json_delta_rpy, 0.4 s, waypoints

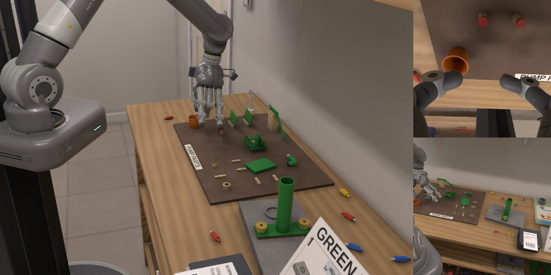R 326 450 84, -17 -13 -98, 59 -81 1, 49, tips 0 -38 164, 30 124 158, 0 34 163, -30 125 157. Camera 818 -793 675, -31 83 -46, 94 35 0

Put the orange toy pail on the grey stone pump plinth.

{"arm": {"position": {"x": -24.8, "y": 34.7, "z": -10.8}, "rotation": {"roll": 0.3, "pitch": 0.0, "yaw": 0.0}, "grip": 0.34, "thumb": {"thumb_x": 0.0, "thumb_y": -0.9, "thumb_z": -2.9}, "index": {"index_x": 0.0, "index_y": 1.2, "index_z": -0.5}, "middle": {"middle_x": 0.0, "middle_y": 2.3, "middle_z": 0.0}, "ring": {"ring_x": 0.0, "ring_y": 0.1, "ring_z": -0.1}}}
